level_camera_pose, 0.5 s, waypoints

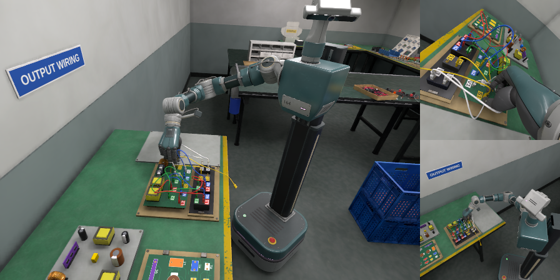R -107 563 712, 11 99 -8, -15 -6 -99, 4, tips 15 33 125, 16 60 126, 6 44 75, -10 41 66, -22 39 60. Base. Camera 1425, 3 54 84, 100 -5 0
R473641428511599492485494401004t500500500i500500500m500500500r500500500l500500500 B500500500

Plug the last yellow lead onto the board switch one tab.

R484620427511599492484494401008t500499499i499505501m500499500l501500499
